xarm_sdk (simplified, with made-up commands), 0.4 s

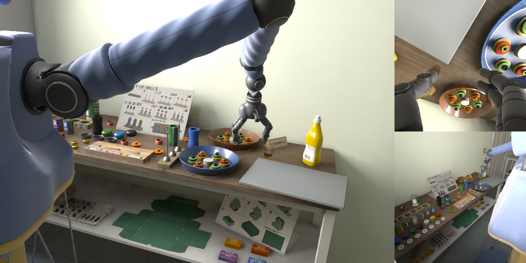R 562 -766 111, 26 -2 -96, -15 99 -6, 90, tips 0 -63 177, 15 51 178, -15 49 178. Base. Camera -792 -680 577, 94 10 -32, 12 -99 5
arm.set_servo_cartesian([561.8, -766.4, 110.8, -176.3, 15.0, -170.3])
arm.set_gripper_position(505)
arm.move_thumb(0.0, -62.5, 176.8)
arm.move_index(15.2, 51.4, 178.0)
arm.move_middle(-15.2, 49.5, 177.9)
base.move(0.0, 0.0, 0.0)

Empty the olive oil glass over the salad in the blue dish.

arm.set_servo_cartesian([593.7, -820.1, 114.3, -176.8, 23.1, -186.1])
arm.set_gripper_position(363)
arm.move_thumb(0.0, -46.6, 176.8)
arm.move_index(15.2, 39.3, 178.1)
arm.move_middle(-15.2, 38.8, 177.9)
base.move(0.0, -0.1, 0.0)
